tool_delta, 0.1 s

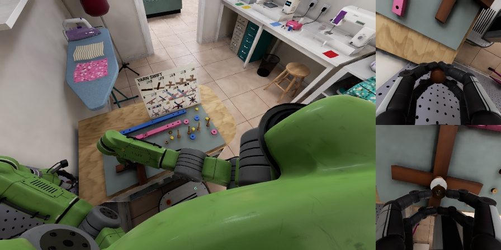R -284 690 185, 0 100 0, 84 0 54, 21, tips 18 -18 131, 18 20 131, -18 4 131, -18 -8 131. L -509 597 57, 0 100 0, 74 0 -67, 0, tips 19 5 146, 18 -8 145, -18 -13 147, -18 12 146. Base. Camera 790, 0 86 51, 100 0 0

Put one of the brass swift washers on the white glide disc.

R500500507500500500485t500503499i500495498m500495498r500505498 L500500500t499496498i500505498m500509497r500491497 B500500500
